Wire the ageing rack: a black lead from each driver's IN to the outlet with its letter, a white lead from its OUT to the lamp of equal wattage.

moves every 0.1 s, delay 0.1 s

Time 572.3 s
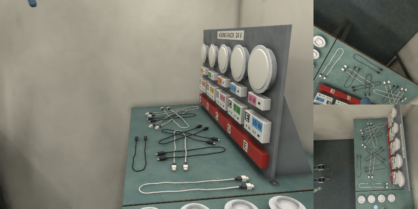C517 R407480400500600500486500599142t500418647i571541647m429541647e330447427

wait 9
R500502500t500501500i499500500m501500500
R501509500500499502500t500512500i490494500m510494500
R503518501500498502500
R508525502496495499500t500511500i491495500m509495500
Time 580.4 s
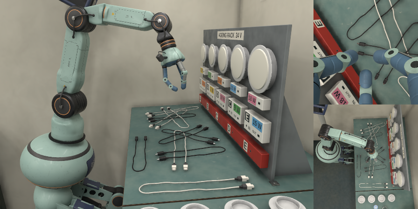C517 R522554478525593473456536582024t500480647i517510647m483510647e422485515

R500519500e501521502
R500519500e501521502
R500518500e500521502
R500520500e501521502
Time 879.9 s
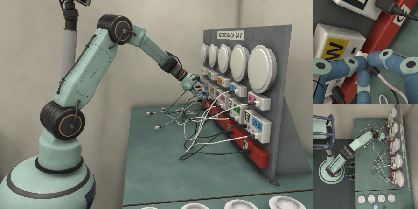C517 R558580540572569500431572499006t500493642i512504643m488503643e462497480

R504499501500499503500
R505500501
R504500500m521498488
R504500500
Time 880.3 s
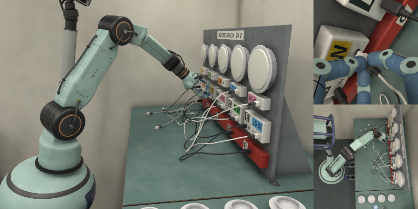C517 R560580540571571501429571498006t500493642i512504643m488503643e463497481

R504500500
R504500499
R503500499i480497489m520498489
hold
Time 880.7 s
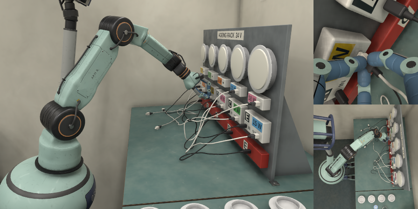C517 R561580540570571501429570498006t500493642i512504643m488504643e463498481

hold
R504502500t500505497i474493483m526493483
R507502499t500506496i473492481m527492481
R508502499m528492481
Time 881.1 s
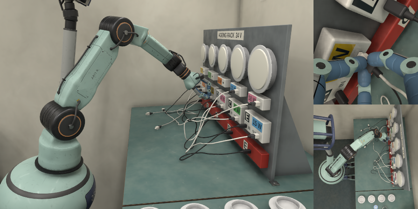C517 R561580540570571501429571498005t500493641i512504643m488505643e463498481

R508503499i473492481
R509502499t500504498m527492481
R510502499
Rt500508495i477488484m523488484
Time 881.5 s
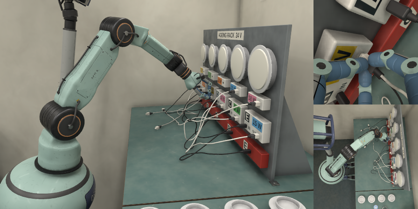C517 R562580540570571501429570498005t500495640i512505643m488506643e464499481

R507503499
hold
hold
R505503499t500506496i478490485m522489485
R502502500t500505497i479490486m521489486
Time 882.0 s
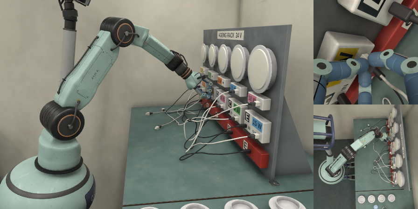C517 R563580540570571501429570498004t500496639i512505643m488506643e464499481

R500501500t500504497i480491487m520490487
R499501499t500504498i481492488m520492488
R499501499i481493489m519493489
Rm519494489
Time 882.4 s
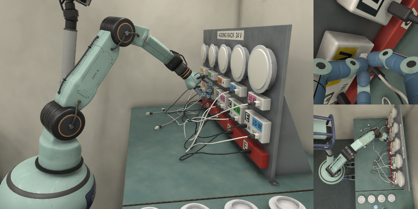C517 R562580540571571501429571498004t500495640i512503643m488503643e464499481

Rt500505497i482494489m519495489
hold
Rt500504498i486496493m514496493
Rt500501499i495498498m505499498
R499501500t500499500i501500500m499500500
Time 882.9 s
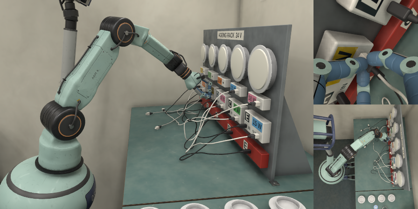C517 R562580540571571501429571498005t500494640i512503643m487503643e464499481

Rt500497500i503502500m497502500
R500500500t500495501i504503500m496503500
Rt500487504i506507502m494507502
Rt500486505i506507502m495507502
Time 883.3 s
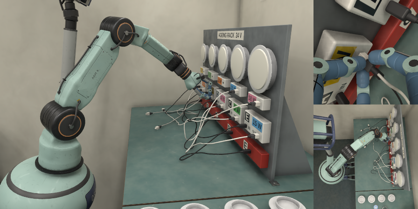C517 R562580540571571501429571498012t500490641i516505644m484505644e464499481

Rt500489504i504506502m496506502
Rt500491503i503503501
R500498500t500490504m498502501
Rt500488505i501501501
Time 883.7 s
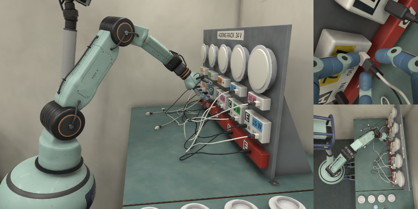C517 R561580540571571501429571498027t500482644i521511646m480511646e464498481

R500498500t500488505
Rt500487505
Rt500487504
R503499500t500486504
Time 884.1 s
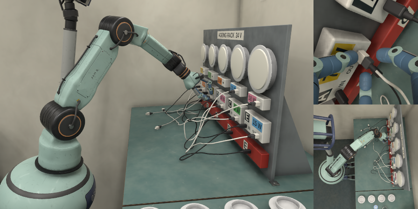C517 R561580540570571501429570498030t500480645i521512647m479512646e463498481

R502498500t500494503i497499500m503499500
R494496500500498500500t500501500i493497497m506497498
R485493499499495500500t500509496i485492493m514492493
R473490497499491499500t500519491i479488488m521488488
R463487497499486499500t500514494i485491492m515492492
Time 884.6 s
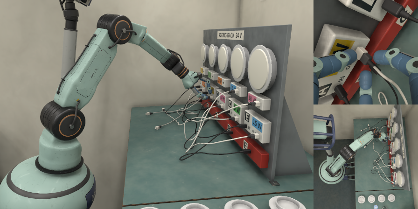C517 R558578540570571503429571495021t500480646i515509644m484509644e461496479

R455485495499481498500t500492504i510505506m491505506
R450485493499477497500
R448486491499474497500
R450488492499473497500
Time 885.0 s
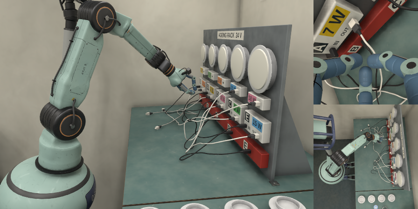C517 R536571537569568525438574472019t500481646i515508646m485508646e444483460

R453490493499472497500
R458492494500473497500
R463494496500475496500
R465497497499475496500
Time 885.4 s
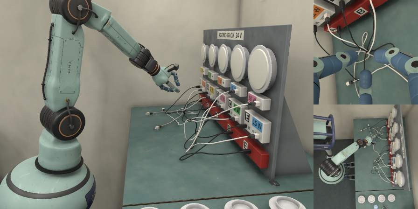C517 R516566534558564551459576450025t500479646i518510647m482510647e430479445

R468499498500475496500
R471499500501475495500
R473499503501474494500
R475501505501473495500
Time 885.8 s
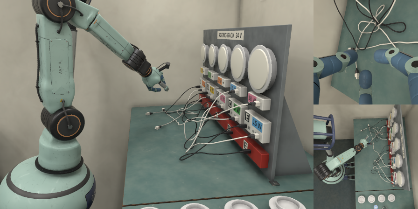C517 R503565533542561567482578441026t500479646i518510647m482510647e424478441

R478503507500472497500
R481504508499471499500
R485505509498472500500
R488506510498472501500
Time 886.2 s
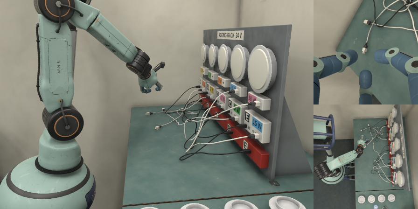C517 R491566536510559580515579440026t500479646i518510647m482510647e428478445

R491506512498472502500
R494507513498472502500
R495508514498472502500
R496508515497472502500
